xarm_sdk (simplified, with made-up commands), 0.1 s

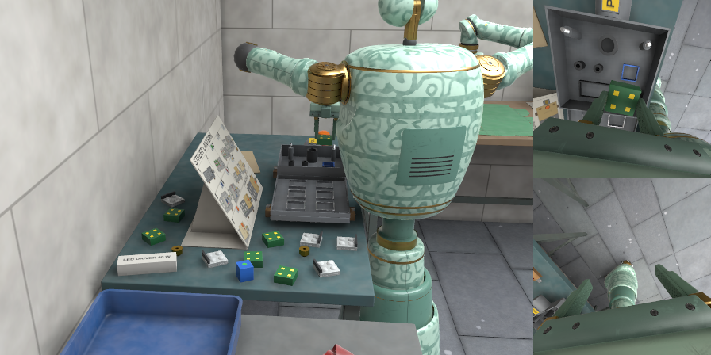R 419 -398 309, 1 0 -100, -50 -87 -1, 110. L 339 146 172, 0 1 -100, -34 -94 -1, 49. Base. Camera -1439 682 792, 91 -17 -39, -18 -98 0
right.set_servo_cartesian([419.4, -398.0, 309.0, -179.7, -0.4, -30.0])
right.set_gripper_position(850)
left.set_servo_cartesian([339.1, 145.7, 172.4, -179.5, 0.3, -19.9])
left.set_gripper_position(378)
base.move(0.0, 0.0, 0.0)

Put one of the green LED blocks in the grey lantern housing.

right.set_servo_cartesian([419.3, -398.1, 309.0, -179.6, -0.4, -30.0])
left.set_servo_cartesian([321.6, 100.0, 159.2, -180.0, 0.2, -26.7])
left.set_gripper_position(302)
base.move(0.2, 0.0, 0.0)
